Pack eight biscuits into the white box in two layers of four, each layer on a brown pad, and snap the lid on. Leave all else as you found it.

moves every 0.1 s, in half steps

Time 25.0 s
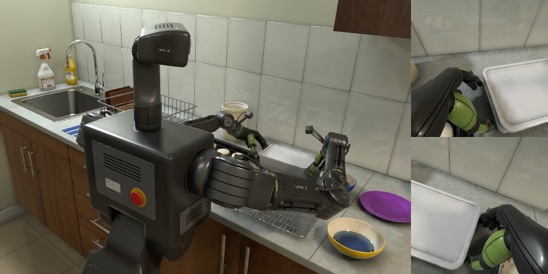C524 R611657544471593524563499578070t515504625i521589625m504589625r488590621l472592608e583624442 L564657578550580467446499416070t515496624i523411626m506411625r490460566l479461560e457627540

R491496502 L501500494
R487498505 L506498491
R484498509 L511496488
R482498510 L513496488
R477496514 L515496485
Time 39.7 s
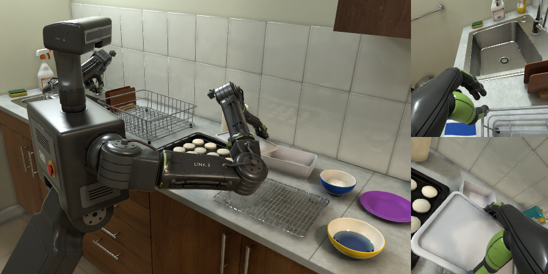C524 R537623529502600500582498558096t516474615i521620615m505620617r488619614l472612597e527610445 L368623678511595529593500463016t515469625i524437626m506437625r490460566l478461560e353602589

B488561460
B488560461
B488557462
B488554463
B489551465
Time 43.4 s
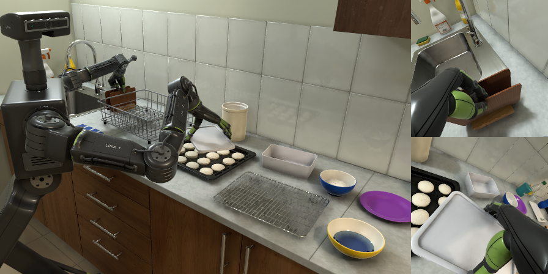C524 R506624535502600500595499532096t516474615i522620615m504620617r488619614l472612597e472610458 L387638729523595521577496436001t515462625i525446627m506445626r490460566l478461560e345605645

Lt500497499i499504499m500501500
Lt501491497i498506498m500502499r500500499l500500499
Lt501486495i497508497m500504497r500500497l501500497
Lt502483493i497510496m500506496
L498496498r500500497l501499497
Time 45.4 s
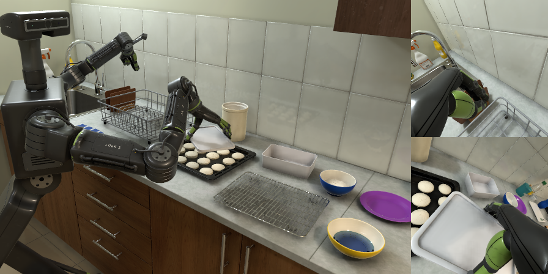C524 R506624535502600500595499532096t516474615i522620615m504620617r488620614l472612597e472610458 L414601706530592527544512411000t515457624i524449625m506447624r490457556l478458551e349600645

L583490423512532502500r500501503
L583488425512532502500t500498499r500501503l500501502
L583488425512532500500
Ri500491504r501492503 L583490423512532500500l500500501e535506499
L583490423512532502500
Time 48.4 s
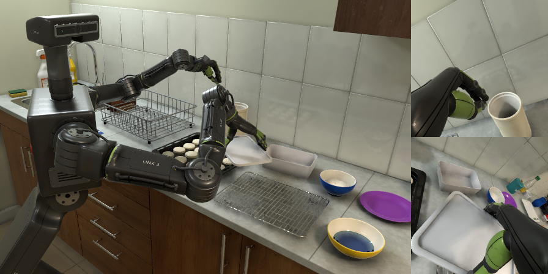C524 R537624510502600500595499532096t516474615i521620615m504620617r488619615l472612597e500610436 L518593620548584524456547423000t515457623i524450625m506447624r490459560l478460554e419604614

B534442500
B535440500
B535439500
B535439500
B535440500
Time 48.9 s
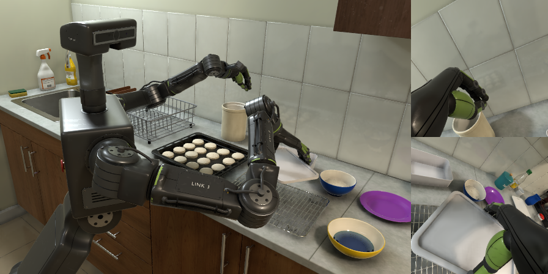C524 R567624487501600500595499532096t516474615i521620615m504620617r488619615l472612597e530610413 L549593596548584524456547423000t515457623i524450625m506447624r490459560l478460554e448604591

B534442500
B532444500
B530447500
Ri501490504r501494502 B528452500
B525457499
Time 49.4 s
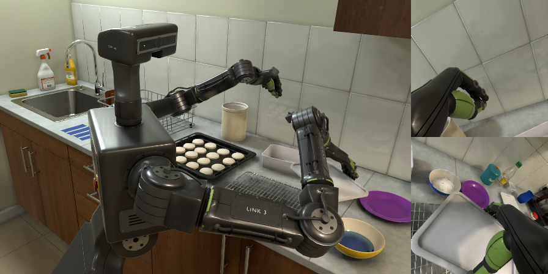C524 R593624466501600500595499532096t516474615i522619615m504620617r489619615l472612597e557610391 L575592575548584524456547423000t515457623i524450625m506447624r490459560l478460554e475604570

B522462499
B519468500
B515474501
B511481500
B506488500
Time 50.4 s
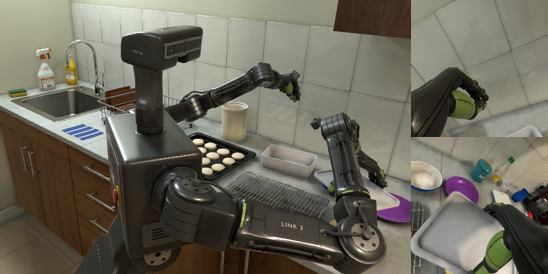C524 R606623456502600500595498532096t516474615i522619615m505620617r489619615l472612597e573610379 L588593565548584524456547423000t515457623i524450625m506447624r490459560l478460554e491604557

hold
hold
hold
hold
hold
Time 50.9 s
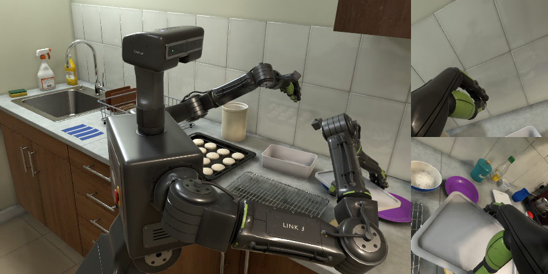C524 R607624455502600500595499532096t516474615i522619615m505620617r489619615l472612597e573610379 L588592564548584524456547423000t515457623i524450625m506447624r490459560l478460554e491604557

L498514498
L500534498
L500562500
L500584502
L500596502500502500500
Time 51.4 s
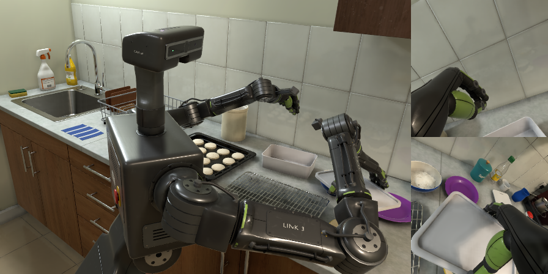C524 R607624455501600500595499532096t516474615i522619615m505620617r489619615l472612597e573610379 L589608565548584524456547423000t515457623i524450625m506447624r490459560l478460554e488610557

L500594502e475538503
L498572500
Rt498503501i499491504r500494502 L498544500
L498520498
hold
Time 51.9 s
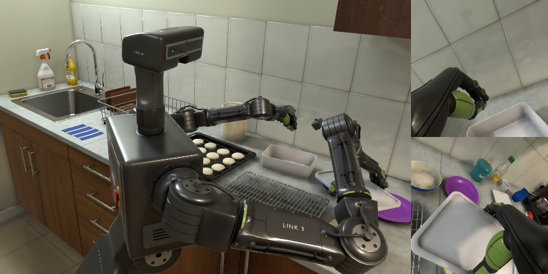C524 R607624455502600500595499532096t517474615i521620615m504620617r488619614l472612597e573610379 L589622566548584524456547424000t515457623i524450625m506447624r490459560l478460554e484617558

hold
Rr500495502
hold
hold
L500496498
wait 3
L484496509498494498500t501499500i499501500m500499500r500500501l501500501
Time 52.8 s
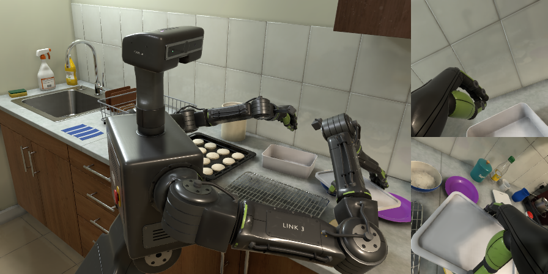C524 R607624455501600500595499532096t517474615i521620615m504620617r488619614l472612597e573610379 L589622565548584524456547424000t515457623i524450625m506447624r490459560l478460554e484617558

L467496524496488497500t500506501i501494501m500494501r500500502l501501502
L444498544492478498500t500513501i501487501m500489501l500501504
Rt496503502 L426498560490470500500t500514501i500486500m500488501r500500502l500501504
L417498567490466498500t500510500r500500502e454490517
L417498567490466498500r500500502e452486517
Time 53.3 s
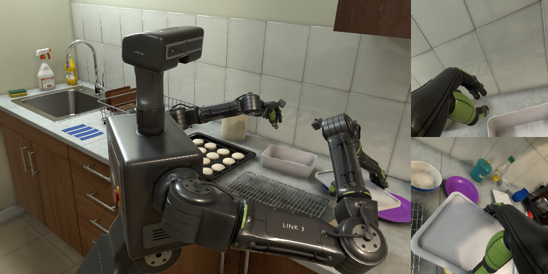C524 R607623455502600500595499532096t516473615i521619615m504620617r488619614l472612597e573610379 L574622578545585528475542413021t515471625i524436626m506434625r490459563l478461559e474617561

L417496567488466498500r500500502
L417498567488464498500
L417498567490464500500r500501501
L417496567490466500500r500501501
L418496569490466498500
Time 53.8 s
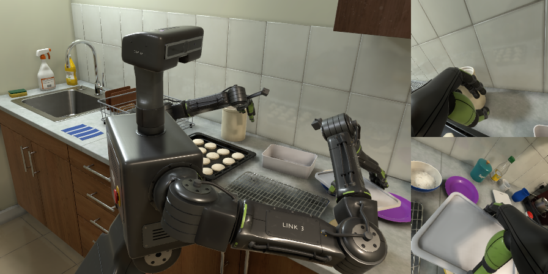C524 R607624455501600500595499532096t515473615i521619615m504619618r488619614l472612597e573610379 L551623597537587532505532405024t515472624i524434626m506433626r490459565l479461559e461613564

L416498569490464498500
L417496567490464498500e466480505
L417496567490466498500e471480504
L417496567488466498500e473482503
L417496567488464498500e479484502
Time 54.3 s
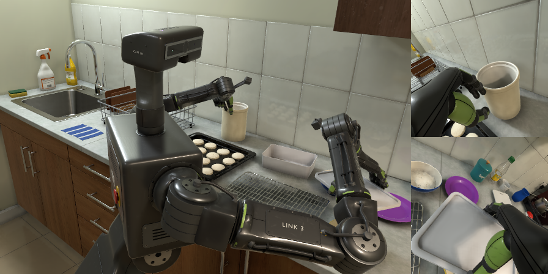C524 R607623455502600500595499532096t515473615i521619615m504619618r488619614l472612597e573610379 L528623616528590533536522409024t515473624i524434626m506433626r490460566l479461559e451608565

Rt499504501 L416494569490464498500
L419496567490466498500
L417496567490466498500
L417496567490466498500
L417496567490466498500
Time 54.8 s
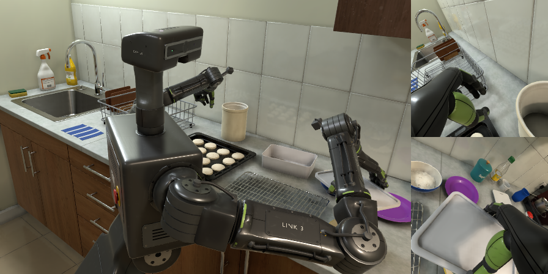C524 R607624455502600500595499532096t517474615i521619615m504620617r488619614l472612597e573610379 L505623636520593531564511424024t515473624i524434626m506433626r490460566l479461559e448605566

L422496563492468500500
L439496549494474501500
L459496530496482499500
L481496512
Rt496503501i500491504r501495502 L494496501
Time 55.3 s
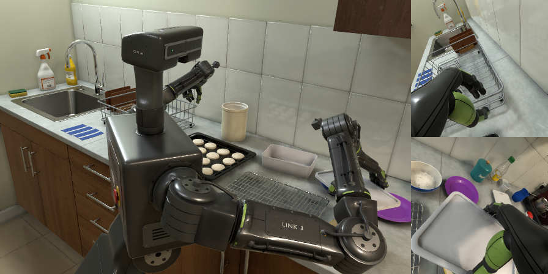C524 R607624455502600500595499532096t517474615i521619615m504620617r488619614l472612597e573610379 L491624647515595528578506438024t515473624i524434626m506433626r490460566l479461559e452604566

hold
L498496498
L498496498500498500500
hold
hold
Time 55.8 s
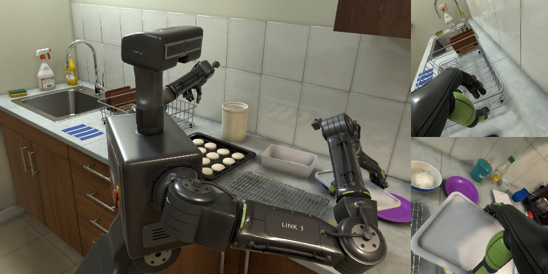C524 R607624455502600500595499532096t517474615i521620615m504620617r488619614l472612597e573610379 L491623647514595528579506439024t515473624i524434626m506433626r490460566l479461559e452604566

hold
B498504500
B494510500
B490517500
B487524500
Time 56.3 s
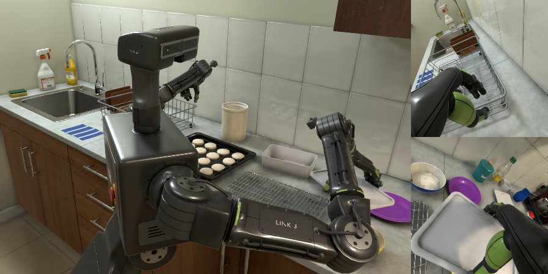C524 R602624458501600500595499532096t517474615i521620615m504620617r488619614l472612597e569610381 L487623650514595528579507439024t515473624i524434626m506433626r490460566l479461559e449604569

B483531500
B479537500
B476542500
B473546500
B471550501
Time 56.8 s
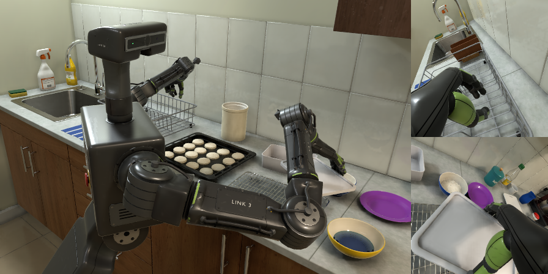C524 R582624475501600500595499532096t517474615i521620615m504620617r488619614l472612597e551610396 L467623667514595528579506439024t515473624i524434626m506433626r490460566l479461559e430604584

B469554501
B468557500
B467559500
B466560500
B465560500
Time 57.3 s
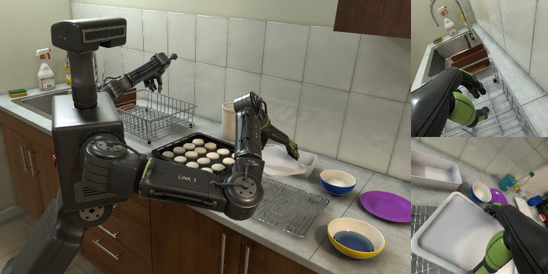C524 R554624498502600500595499532096t517474615i521620615m504620617r488619614l472612597e523610419 L438624690514595528579506439024t515473624i524434626m506433626r490460566l479461559e402604606

B466559500
B467558501
B468556501
B470553500
B473548500
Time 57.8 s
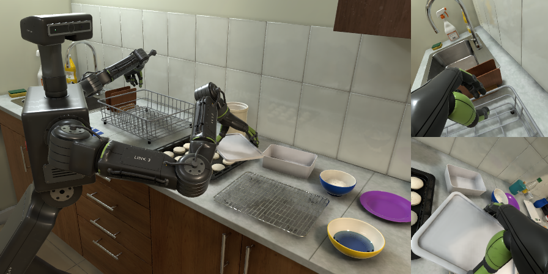C524 R526623520502600500595498532096t517474615i521620615m504620617r488619614l472612597e495610441 L410624712514595528579506439024t515473624i524434626m506433626r490460566l479461559e374604628

B475544500
B478539500
B481533500
B485527500
B488520500
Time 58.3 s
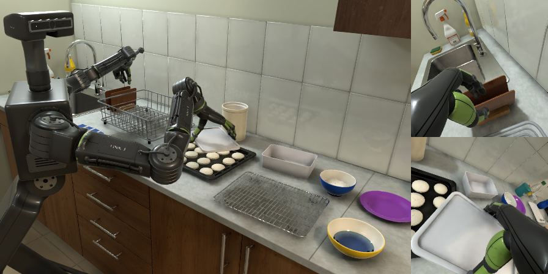C524 R509623533502600500595498532096t517474615i521620615m504620617r488619614l472612597e477610455 L393623725514595528579506439024t515473624i524434626m506433626r490460566l479461559e356604643

B492513500
B496506500
hold
hold
L498498498
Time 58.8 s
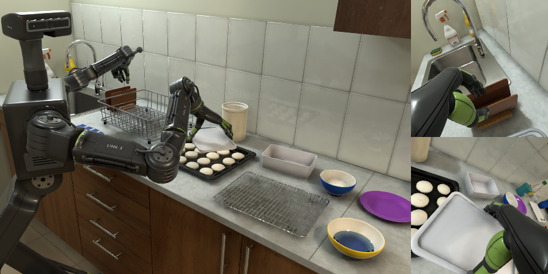C524 R508624534501600500595499532096t517474615i521620615m504620617r488619614l472612597e473610458 L392623726514595528579506439024t515473624i524434626m506433626r490460566l479461559e353604645

hold
hold
hold
hold
hold
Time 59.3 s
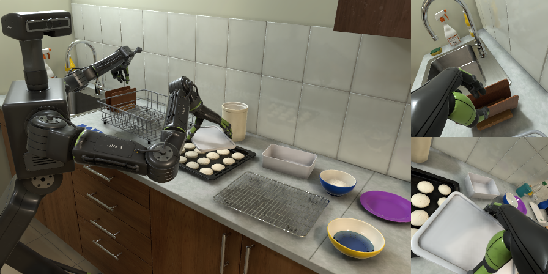C524 R507623535502600500595499532096t517474615i521620615m504620617r488619614l472612597e474610458 L391624727514595528579506439024t515473624i524434626m506433626r490460566l479461559e352604645

L493522493
R498498498 L486546489
L486550491
L491538496
L496528497
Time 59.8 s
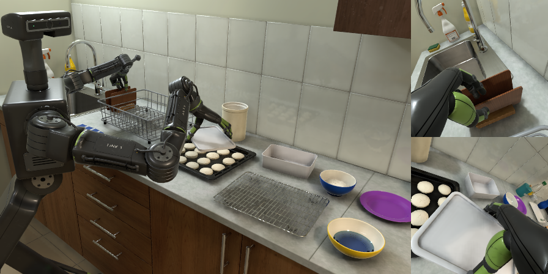C524 R507623535502600500595499532096t517474615i521620615m504620617r488619614l472612597e474610458 L389634726514595528579506439024t515473624i524434626m506433626r490460566l479461559e347607644

L498520498
Rt496503501i501491504r500494503 L499514496
L498508498
L498502498
hold
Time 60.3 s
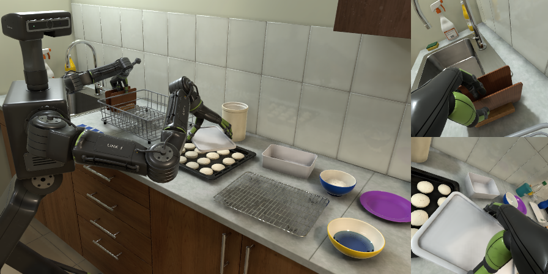C524 R507624535502600500595499532096t516474615i522620615m504620617r488620615l472612597e474610458 L389638726514595528579506439024t515473624i524434626m506433626r490460566l479461559e346607644

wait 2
L496502499t500496500i500506500m500506500
L494508501
L494506499t500496500i500507499m500506499
L496500497t500496500i499507499m500506499
Lt500496500m500505500
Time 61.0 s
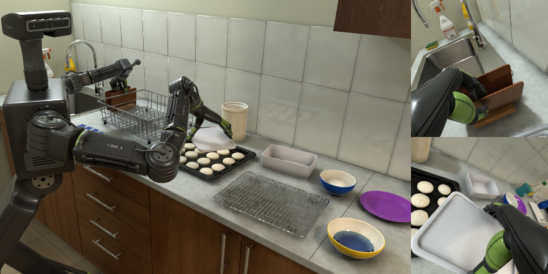C524 R507624535502600500595499532096t516474615i522620615m504620617r488620615l472612597e474610458 L388640726514595528579506439011t515468624i524442625m506441625r490460566l479461559e346608644

L498494498t500496500i500504500m500504500
L498488498t500496500i500504500m500504500
L499480496t500496500i500504500m500505500
L501468494t500496500i500504500
L504456493i500499500m500501500
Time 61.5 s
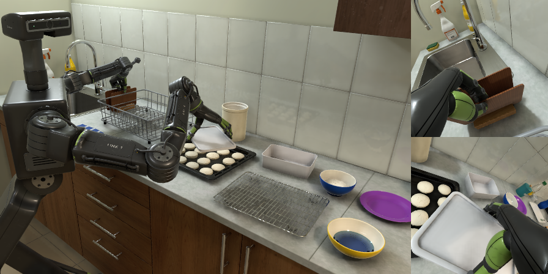C524 R507624535502600500595499532096t516474615i522620615m504620617r488620615l472612597e474610458 L388636726514595528579506439001t515463625i524448626m506447626r490460566l479461559e346607644

L513450486t500494498i499502499m500501499
L523444478502502500500t501489496i498505498m500504497r500500497l500499498
L533432470502506500500t501486495i498508497m500507496l501500497
L535420468504512501500t501488495r500500497l501499497
L528410475508522502500t501487496i498508497m499507497r500500497l501499498
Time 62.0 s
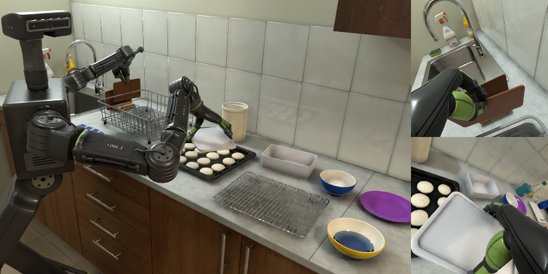C524 R507624535502600500595499532096t516474615i522620615m504620617r488620615l472612597e474610458 L395619721515594529576508435000t515461624i524448625m507447625r490460563l479461557e351605645

L521408478510528502500r500500497l500500498
L531428468510530502500r500500497l500500498e492484500
L551452451510532502500e492488500
L570472437510532502500t502487495r500499497l500499498e502504498
L580484429510532502500e512508500
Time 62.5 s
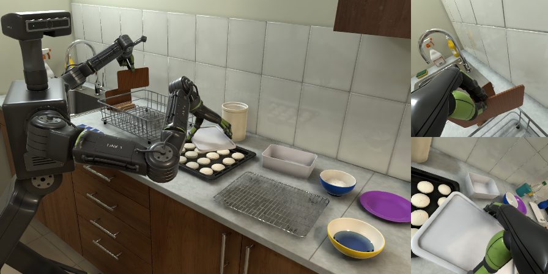C524 R507623535502600500595499532096t516474615i522620615m504620617r488620615l472612597e473610458 L407603711522592533555516418000t515461624i523448625m506447625r490460559l479460554e350602645

L585490426510532502500e520510500
L583488425510532502500r499499499l500499498
L583488425510532502500
Rt498503501i499491504r500493503 L581488425510532502500
L583486425508532500500r500499499
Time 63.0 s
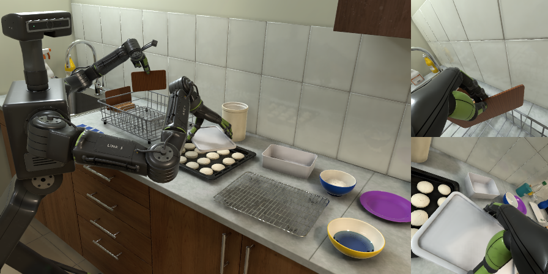C524 R507623535502600500595499532096t516474615i522620615m504620617r488619615l472612597e474610458 L431600691530589534528526408000t515461624i523448625m506448625r490458557l478458551e358605645

L582488427508532500500
L582488427510532502500e548504494
L580488427512532502500e551500492
L580486427510532502500e551504490
L582488427510532502500e556504487
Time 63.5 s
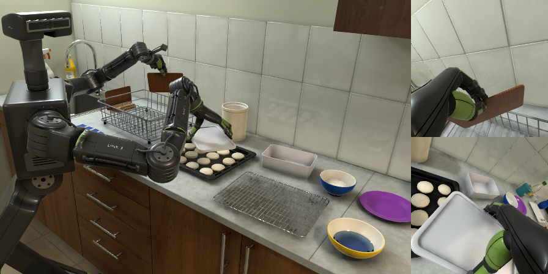C524 R507624535502600500595499532096t517474615i521620615m504620618r488619615l472612597e474610458 L454597672538587532499535406000t515461624i523448625m506448625r490457556l478458551e371606643

L582486427510530500500e556500485
L580486427510530500500
L580488427510532502500
L582488427510532502500
L582486427510532500500
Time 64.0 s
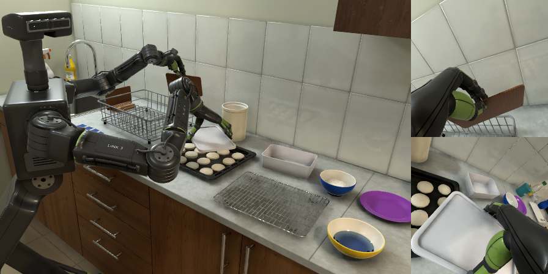C524 R507624535502600500595499532096t517474615i521620615m504620618r488619615l472612597e474610458 L475595655544585528474542413000t515461624i523448625m506448625r490457556l478458551e386606638

Rt496503501r501493503 L575488432510530500500
L545490458506518499500
L513494484
hold
hold
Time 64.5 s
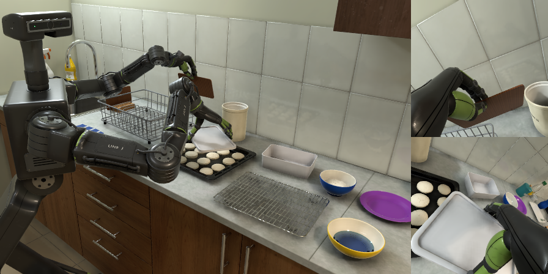C524 R507624535502600500595499532096t517474615i521620615m504620618r488619615l472612597e474610458 L488593643549584525460547421000t515461624i523448625m506448625r490457556l478458551e393606635

hold
hold
hold
L498500500
hold
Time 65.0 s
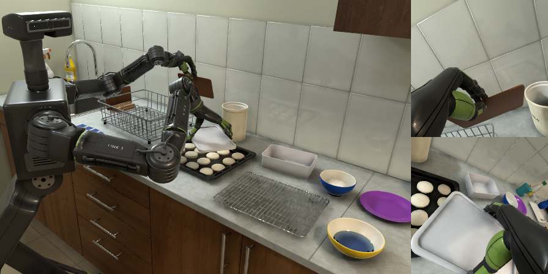C524 R507624535501600500595499532096t517474615i521620615m504620618r488619615l472612597e474610458 L488593644549584525460547421000t515461624i523448625m506448625r490457556l478458551e393606635

hold
hold
hold
B502496500
B506490500
B510483500
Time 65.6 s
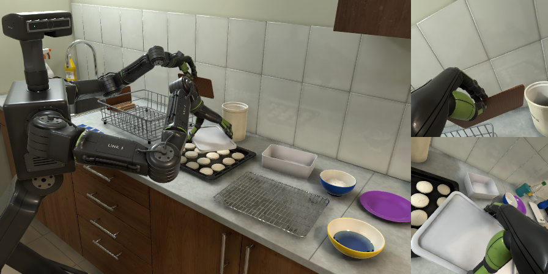C524 R508623534502600500595498532096t517474615i521620615m504620618r488619615l472612597e475610457 L489593643549584525460547421000t515461624i523448625m506448625r490457556l478458551e395606634

B514476500
B518469499
B522463499
B525457499
B528452500
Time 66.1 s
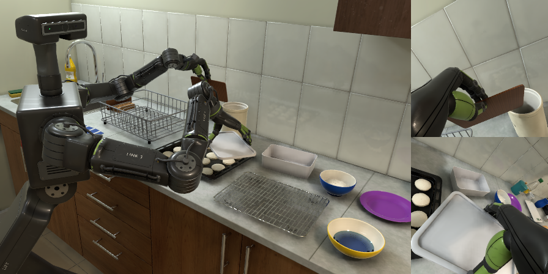C524 R525624521502600500595499532096t517474615i521620615m504620618r488619615l472612597e491610444 L506593630549584525460547421000t515461624i523448625m506448625r490457556l478458551e412606621

B530449500
Rt495503501i501491504 B532445499
B533442499
B535440499
L497496495 B536439499
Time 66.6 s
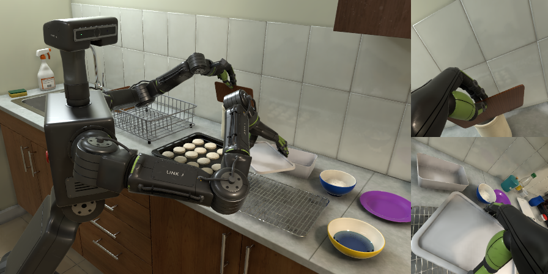C524 R553624499502600500595499532096t516474615i522620615m504620617r488619615l472612597e519610422 L534593608549584525460547421000t515461624i523448625m506448625r490457556l478458551e439606599

B536439499
B535440499
B534442499
B532444500
B531447500
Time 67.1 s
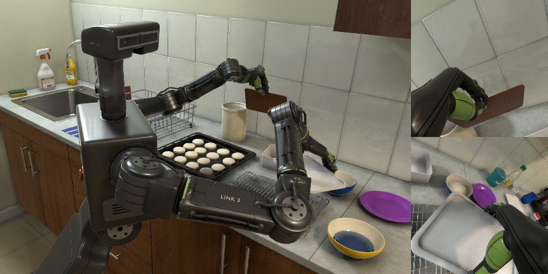C524 R582624475501600500595499532096t516474615i522620615m504620617r488620615l472612597e548610399 L564593584549584525459547422000t515461624i523448625m506448625r490457556l478458551e469606576

Rt497503501 B529450499
B526455499
B523461499
B520467500
B516473500
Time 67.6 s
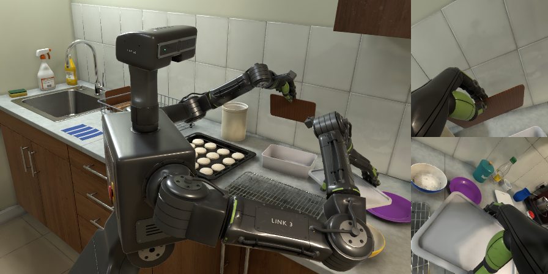C524 R604624457501600500595499531096t516474615i522620615m504620617r488619615l472612597e569610382 L586593566549584525459547422000t515461624i523448625m506448625r490457556l478458551e490606559

Lt501488495i499507497 B512479500
B508486500
B503493500
hold
hold
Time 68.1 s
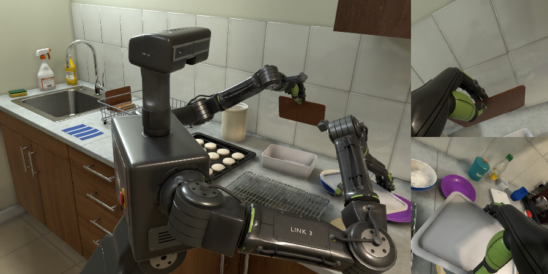C524 R610624453501600500595499531096t516474615i522620615m504620617r488619615l472612597e575610377 L592593562549584525459547422000t515461624i524449625m506448625r490457556l478458551e496606554

hold
Rt498503501i499491504 Lt501487496i499505498
hold
hold
hold
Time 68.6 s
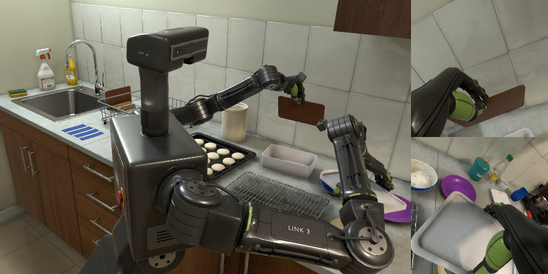C524 R609624453501600500595499531096t516474615i521620615m504620618r488619615l472612597e575610377 L592593562549584525459547422000t515461624i524448625m506448625r490457556l478458551e496606554

hold
hold
L496516501
L495540505
L494564509
